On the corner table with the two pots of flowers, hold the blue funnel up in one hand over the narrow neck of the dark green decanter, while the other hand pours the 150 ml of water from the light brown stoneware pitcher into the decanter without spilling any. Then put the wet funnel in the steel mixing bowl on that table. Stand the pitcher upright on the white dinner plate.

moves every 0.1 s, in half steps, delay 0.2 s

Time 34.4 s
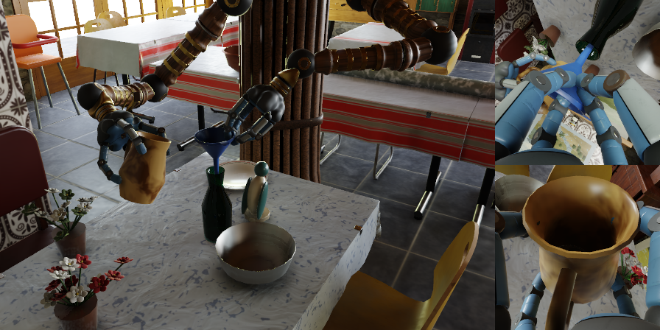C526 R430628509563544436423527442125t500438678i565503678m503582679r422499679e409620654 L488623539433570476565572526008t500509677i513499679m499481680r487499679e638565578

R549444458487472521500
R553446469489472522500
R556450487487474521500t501523494i451489483m491447489r551519487
R553456506486478520500
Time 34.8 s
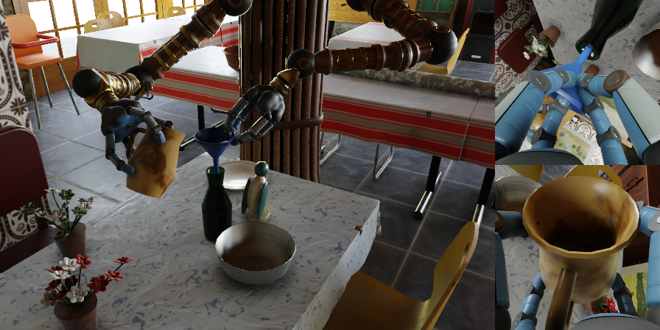C526 R442615497570550449437509423125t500437678i565503678m503582679r422499679e400607637 L488623539433570476565572526008t500509677i513499679m499481680r487499679e638565578

R546462523483484520500
R537470534476490519500t501523495m490447489r550520487 Lr504497498
R527474536472494518500
R521476534469496518500e514532539
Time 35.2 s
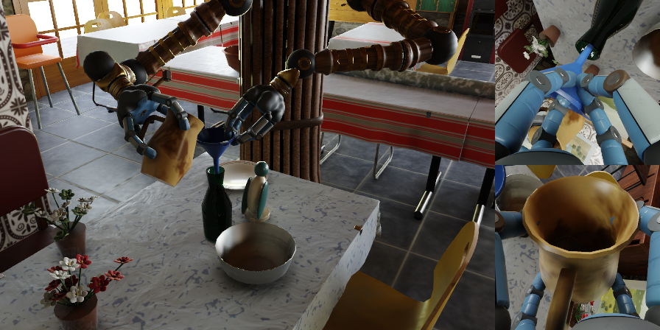C526 R453608499568556453450490414125t500437678i565503678m503582679r422499679e396600630 L488623539433570476565572526008t500509677i513499679m499481680r487499679e638565578

R518476534469498518500
R518476531470500517500t501523495i451488483m490446489r550521487
R516478527473500514500
R515484523480498512500
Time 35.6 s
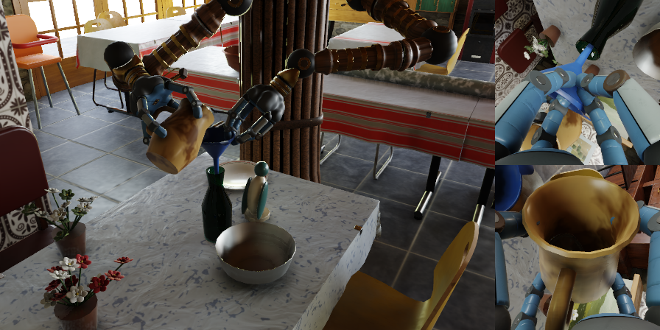C526 R456604504563554444454467418125t500437678i565502678m503581679r422499679e399606640 L488623539433570476565572526008t500509677i513499679m499481680r487499679e638565578

R507488516486500507500t501523495m489446489r550522487
R505492510493500502500
hold
R502494504
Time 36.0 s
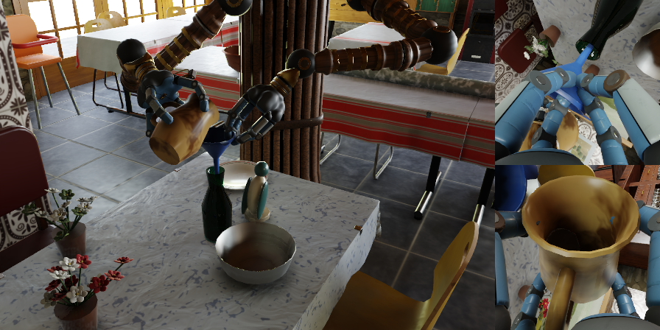C526 R459601508558549435457450425125t500437678i565502678m503581679r422499679e402611647 L488623539433570476565572526008t500509677i513499679m499481680r487499679e638565578

R502494504499500502500t501523495i451488483m488446488r550523486
hold
Rt501522495r550524486
hold
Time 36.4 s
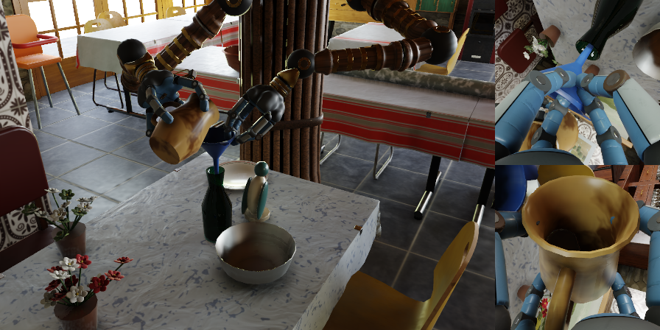C526 R459601508558549435458450425125t500437678i565502678m503581679r422499679e402612647 L488623539433570476565572526008t500509677i513499679m499481680r487499679e638565578

hold
R500496506
hold
Rt501522495m487446488
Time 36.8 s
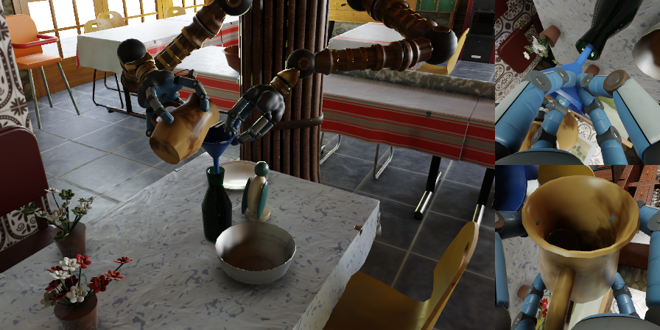C526 R459601508558549435458450425125t500437678i565502678m503581679r422499679e402612647 L488623539433570476565572526008t500509677i513499679m499481680r487499679e638565578

Rt501522495m486446488
Rt501522495
R502494504497500503500t501522495
R502492507493498505500t501522495
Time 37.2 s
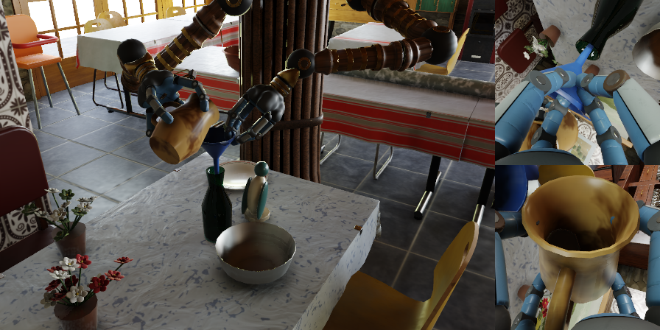C526 R459601509558549435458450425125t500437678i565502678m503581679r422499679e402612647 L488623539433570476565572526008t500509677i513499679m499481680r487499679e638565578

R504490511488498505500t501522495
R507488514482498509500t501522495
R507484516480498512500t501522495m485446488
R507486514482498511500t501522495
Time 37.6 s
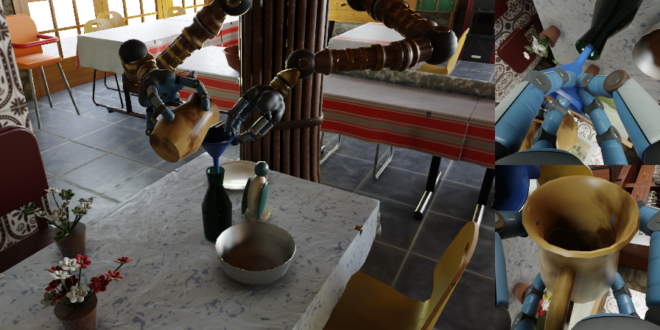C526 R459600510557547433460444427125t500437678i565502678m503581679r422499679e403613649 L488623539433570476565572526008t500509677i513499679m499481680r487499679e638565578

R507486511485498508500t501522495
R503486508489500507500t500533490i445498479m497443486r556501485
R503488508489500507500
R503490508490500505500
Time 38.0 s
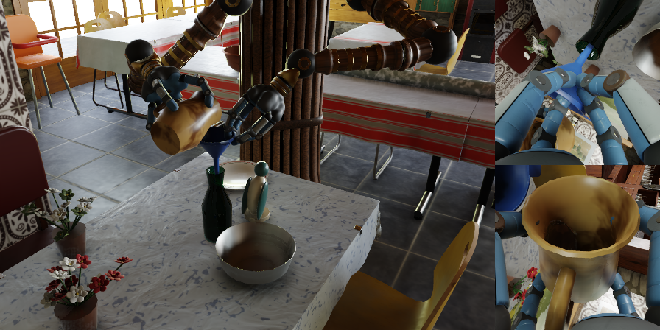C526 R460598511555543428466433434125t500437678i565502678m503581679r422499679e406616653 L488623539433570476565572526008t500509677i513499679m499481680r487499679e638565578

R503490508490500505500
R505488507492500503500
R505490507493500505500t500533490i446495479m497447486r557506484
R503490505493500505500
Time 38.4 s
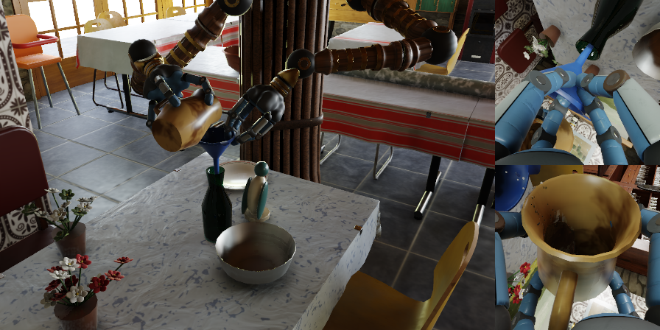C526 R460597512553540425468428438120t500438677i563505678m503577679r422494679e407618655 L488623539433570476565572526008t500509677i513499679m499481680r487499679e638565578

R502490507492500503500
R502490507492500503500
R502490507493500505500
R505490507493500505500 Lt500499499
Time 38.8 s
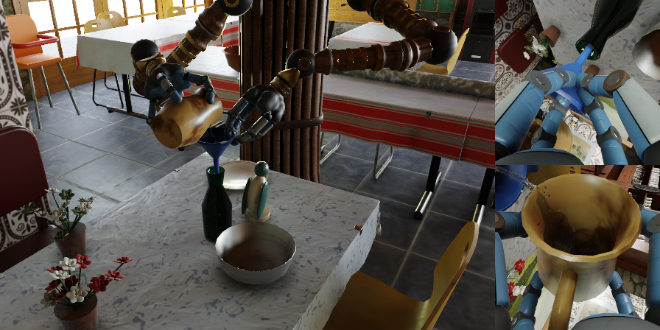C526 R461596512552538423470424442120t500438678i563505678m502577679r422494679e409619657 L488623539433570476565572526008t500509677i513499679m499481680r487499679e638565578

R505492507492500503500
R505492507492500503500
R503492508493500505500
R503490508493500505500 Lt500498499
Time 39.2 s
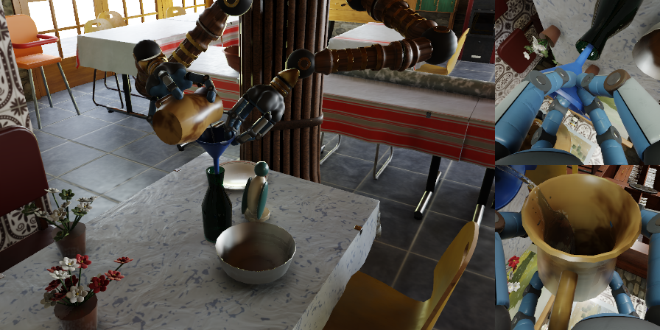C526 R461595513551536422472421446120t500438677i563505678m502577679r422494679e410621658 L488623539433570476565572526009t500510677i513499679m499481680r487499679e638565578

R505490507492500503500
R505490507492500503500
R502492507493500505500
R502492507493500505500
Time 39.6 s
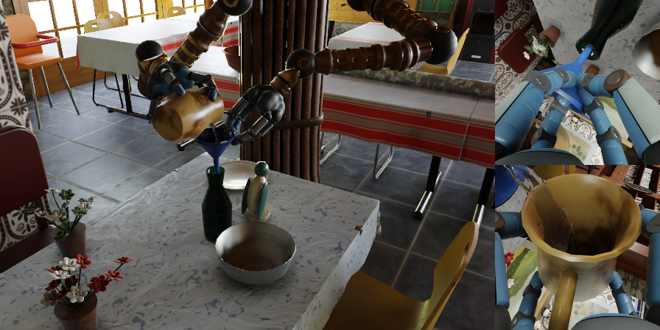C526 R462593514550533420474417450120t500438678i563505678m502577679r422494679e412622660 L488623539433570476565572526009t500509677i513499679m499481680r487499679e638565578

R505492507493500505500
R506490508492500503500
R505490510492500503500
R503490508490500505500
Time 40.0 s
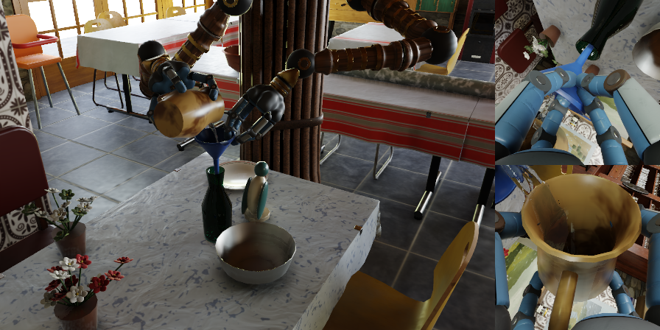C526 R462593514549531418477414454120t500438678i563505678m502577679r422494679e413623661 L488623539433570476565572526009t500509677i513499679m499481680r487499679e638565578

R503490508492500506500
R505492510492498506500
R505492510490498505500 Lr504498498
R503490508490500505500
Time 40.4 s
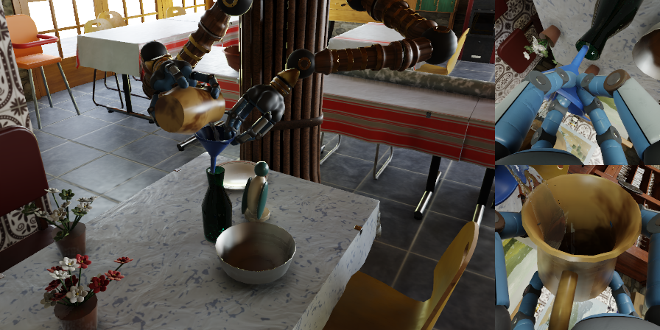C526 R463591516548528416480411459120t500438677i563505678m502577679r423494679e415625663 L488623539433570476565572526009t500509677i512498679m499481681r487499679e638565578

R505490510490500505500
R507492511489500507500
R507490511486500507500
R507488511486500507500
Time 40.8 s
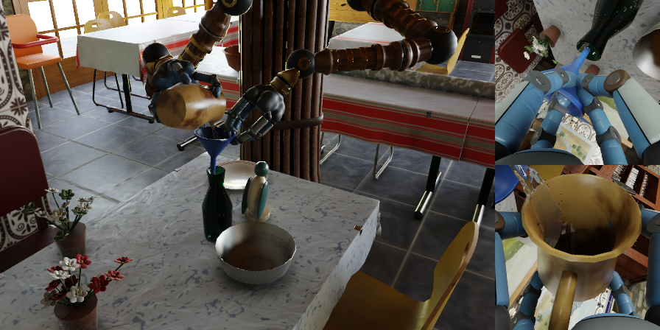C526 R463590517547523415484407466120t500438678i563505678m502577679r423494679e418627665 L488623539433570476565572526009t500509677i512498679m499481681r488499679e638565578

R508490512488500508500e519516508 Li496497498
R507490514486500507500e521516510
R507492514485500508500e518510516
R507492514485500508500
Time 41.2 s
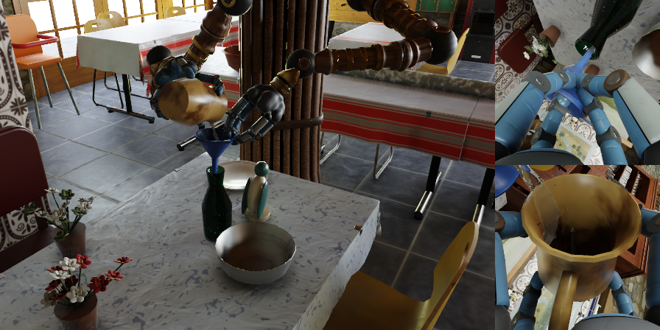C526 R465589518546517413489404475120t500438677i563505678m502577679r423494679e422630668 L488623539433570476565572526009t500509677i512498679m500481681r488498679e638565578

R508490512488500508500
R506492508492500506500
R503496505495498503500
hold
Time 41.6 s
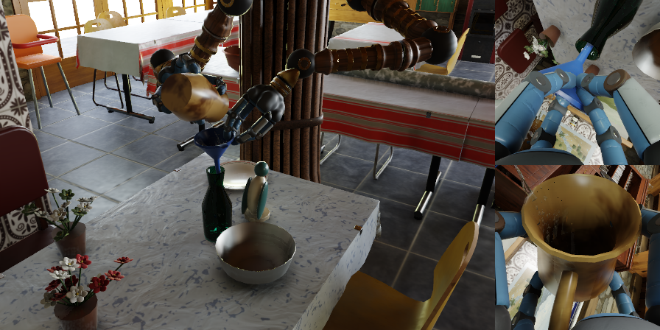C526 R466587520545511411495401485120t500438677i563505678m503577679r423494679e426632673 L488623539433570476565572526009t500509677i512498679m500481681r488498679e638565578

R502496504
hold
hold
hold
